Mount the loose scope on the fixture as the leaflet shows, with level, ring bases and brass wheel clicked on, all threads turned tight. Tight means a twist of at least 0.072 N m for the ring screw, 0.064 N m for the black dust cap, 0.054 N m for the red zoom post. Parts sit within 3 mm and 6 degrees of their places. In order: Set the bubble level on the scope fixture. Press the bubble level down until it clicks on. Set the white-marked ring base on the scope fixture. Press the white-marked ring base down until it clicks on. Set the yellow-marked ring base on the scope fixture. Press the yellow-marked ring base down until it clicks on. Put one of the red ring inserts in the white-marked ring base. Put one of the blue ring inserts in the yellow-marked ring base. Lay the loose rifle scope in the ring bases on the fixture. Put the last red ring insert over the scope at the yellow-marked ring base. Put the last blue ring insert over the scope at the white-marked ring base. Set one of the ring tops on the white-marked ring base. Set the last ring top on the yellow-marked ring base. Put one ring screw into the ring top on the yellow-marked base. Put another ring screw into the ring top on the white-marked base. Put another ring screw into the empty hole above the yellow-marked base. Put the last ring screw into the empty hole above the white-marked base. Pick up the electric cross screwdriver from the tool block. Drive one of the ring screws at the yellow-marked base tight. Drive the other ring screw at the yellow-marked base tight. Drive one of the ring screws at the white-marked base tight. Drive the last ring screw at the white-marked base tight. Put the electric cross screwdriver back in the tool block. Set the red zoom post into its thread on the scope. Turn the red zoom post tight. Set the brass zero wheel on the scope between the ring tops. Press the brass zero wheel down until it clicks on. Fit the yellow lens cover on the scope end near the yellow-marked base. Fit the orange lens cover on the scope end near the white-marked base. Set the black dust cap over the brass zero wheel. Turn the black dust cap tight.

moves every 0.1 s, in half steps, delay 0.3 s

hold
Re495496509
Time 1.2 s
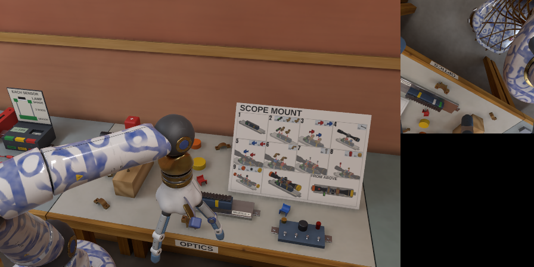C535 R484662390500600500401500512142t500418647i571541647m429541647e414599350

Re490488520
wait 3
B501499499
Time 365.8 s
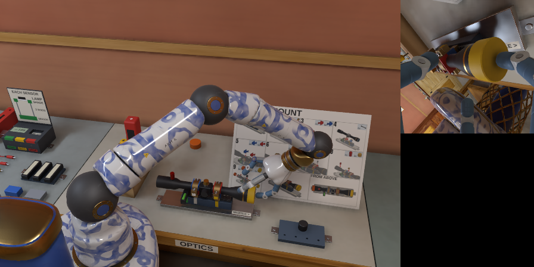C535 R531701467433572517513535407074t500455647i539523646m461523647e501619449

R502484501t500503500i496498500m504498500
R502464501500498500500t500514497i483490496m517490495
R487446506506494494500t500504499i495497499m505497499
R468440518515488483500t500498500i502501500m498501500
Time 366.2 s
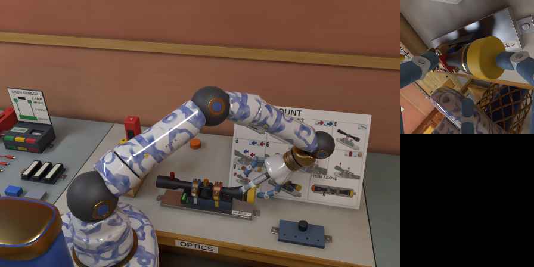C535 R531700466432572518513535407074t500455647i539523646m461523647e501619449

R444442531531478468500i508504502
R426450544544468454500t500497501
R418460562547464449500
R418470581545464450500
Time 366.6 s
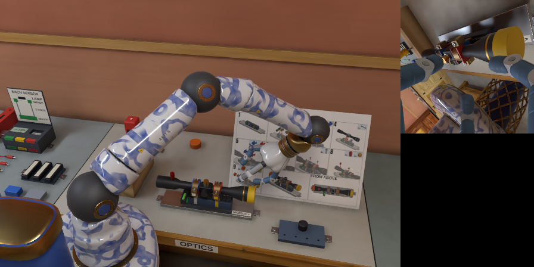C535 R527689469438576519522541411062t500459646i533519646m467519646e496609449

R426484591547464449500
R438492591551462447500
R447496587553460443500
R450500589553462443500
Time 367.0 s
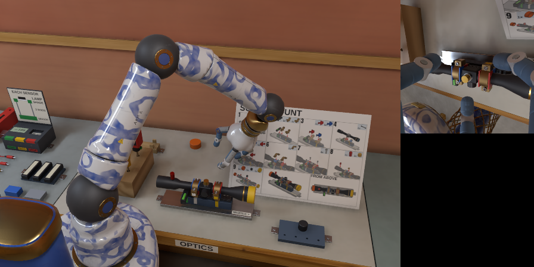C535 R513683481458585532555552435067t500458646i536521647m464521646e473585445

R451508596551464447500
R451516604547466449500e497506517
R461530605546468451500e514526542
R472542607548468452500e531546564
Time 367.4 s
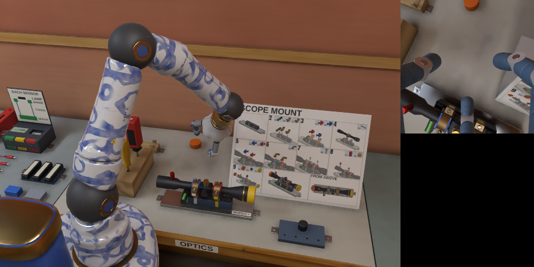C535 R501682501479581555588540474068t500458646i537521647m464521646e462576438

R485552601552466450500e544568581
R491556595555464445500e548588595
R495560593552466445500
R495564588547470454500
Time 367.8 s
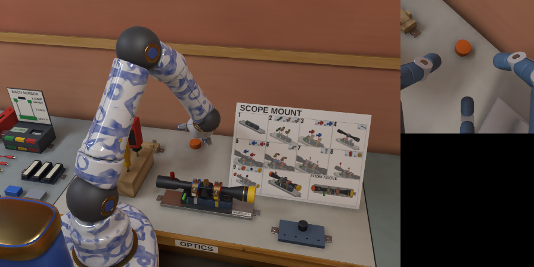C535 R491689526489562577599504511068t500458646i537521647m464521646e464580445

R495572570534478467500
R500574547524488480500
R500562526515494488500
R502546513509496494500
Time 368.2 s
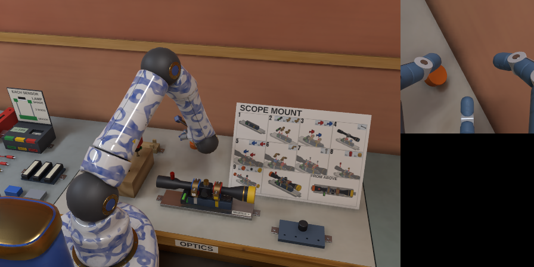C535 R489701545485538591588463530068t500458646i537521647m464521646e472600464

R503524507505498496500
R503508502
hold
hold
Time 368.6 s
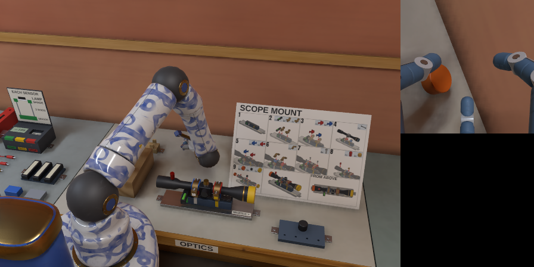C535 R488713550482532593583453532068t500458646i537521647m464521646e476616472

R500512504
R498524508
R496536514
R497540520
R497538517
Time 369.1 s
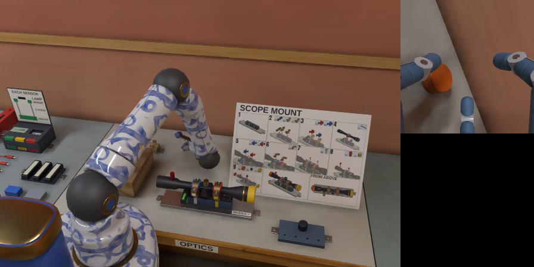C535 R489714551483531593582452531068t500458646i537521647m464521646e477618473

R497528512502502501500
R499514506
hold
Rm497499501
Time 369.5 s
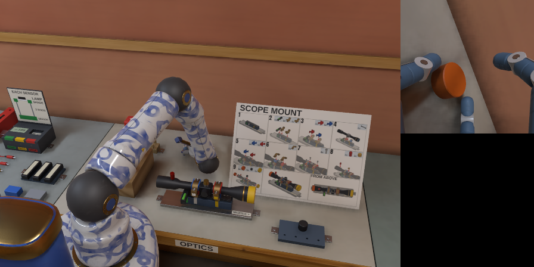C535 R488722555482531593582453531068t500458646i537521647m464521646e477626476

R499502502
Rt500503500i497499500m500497501
Rt500508500i493496500m505494500
R500500500t500512500i489494500m509492500
R500498500t500512500i490494500m509492500
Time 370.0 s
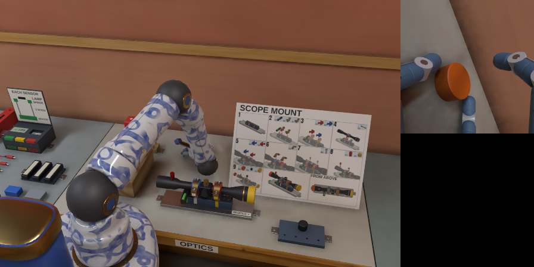C535 R488723555483530594582452530067t500458646i537521647m466523647e477628476

Rt500503499i496498499m504496499
Rt500504498i495497498m507494497
Rt500507497i492495496m512491495
Rt500509497m510492496
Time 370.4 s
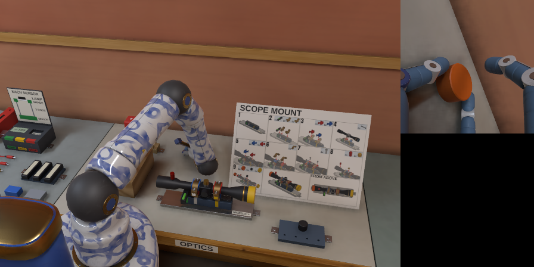C535 R488723556483530594583452530047t500468647i526515647m472518648e477628476

Rt500511497i493496498m510491496
Rm508490496
Rm508489497
R500498500m507487496
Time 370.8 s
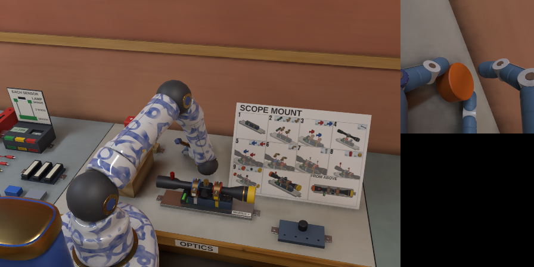C535 R488723556483530594583453530040t500468646i519511643m476518646e477628476

R500484500498498499500
R498470499
R497466493494494499500
R494472487488490497500
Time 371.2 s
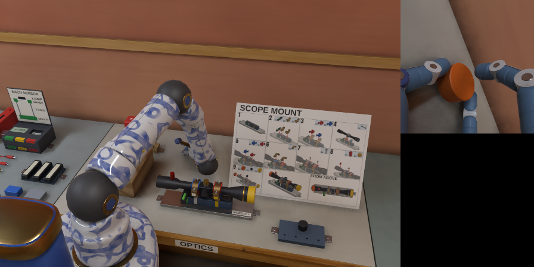C535 R488723556483530594583453530037t500469646i516509643m476519646e477628476

R485478475482484496500
R476480459475478494500
R463476438463464487500m507486496
R452470421450452479500
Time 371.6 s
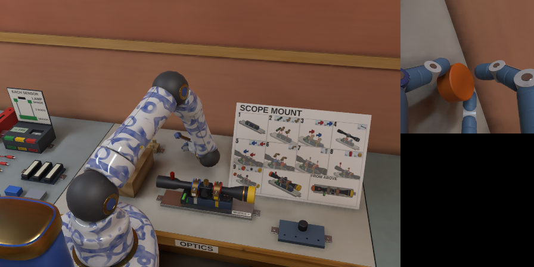C535 R487716554479537591580453538037t500469646i516509643m475518646e476621475

R447466411442444469500
R446464408441440462500
R445462406444440454500e391430478
R444460400449440450500e378434473
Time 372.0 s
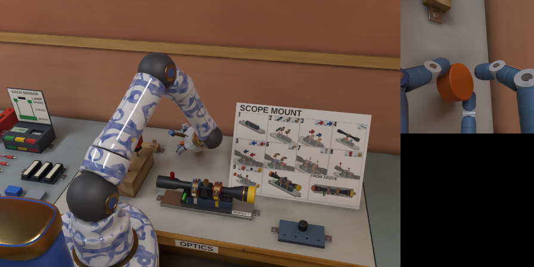C535 R480713541464559573565459565037t500469646i516509643m475518646e469606470

R438456394455442447500e374436456
R434454389462446447500e378434435
R434454389472452450500e393436414
R436454390479460457500e413442397
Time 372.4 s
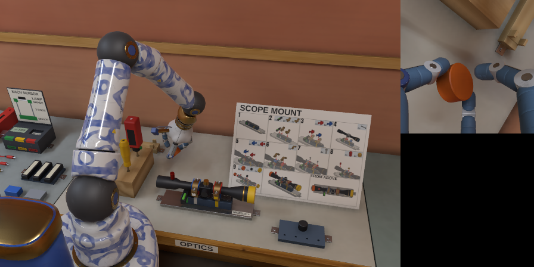C535 R467704517470592523514480597038t500469646i516509643m474517646e448590465

R445458406487472468500
R457468425489480479500
R475490457491488488500
R490508482
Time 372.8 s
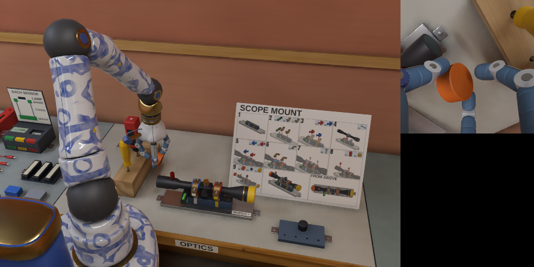C535 R456696496495600503482496598038t500469646i516509643m474517646e426576447

R496512495m507486496
hold
hold
hold
